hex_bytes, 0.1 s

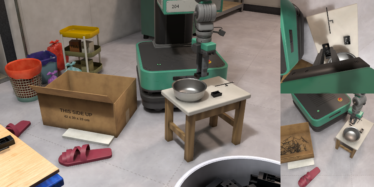R 252 565 1289, 0 100 -1, 44 -1 -90, 24. Camera 897, -1 46 89, 100 3 0

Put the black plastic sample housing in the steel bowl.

7168797CC800800800D54
